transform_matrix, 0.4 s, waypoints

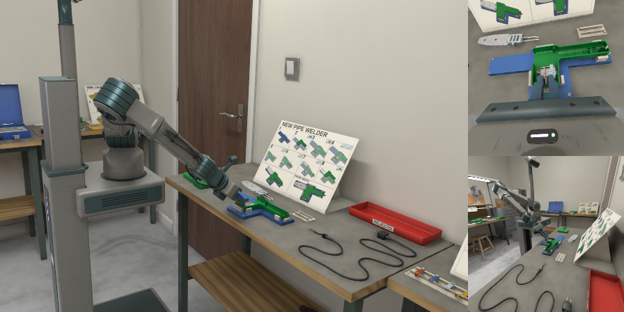R 381 -303 51, 75 8 -66, 5 -100 -7, 10. Base. Camera -381 -1398 575, 53 80 -26, 84 -54 4
matrix: 0.659 0.049 0.750 0.381 -0.021 -0.996 0.083 -0.303 0.752 -0.070 -0.656 0.051; gripper: 0.010
base: 0.000 0.000 0.000

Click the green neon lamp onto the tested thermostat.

matrix: 0.656 0.043 0.754 0.377 0.023 -0.999 0.037 -0.309 0.755 -0.007 -0.656 0.052
base: 0.000 0.000 -0.001
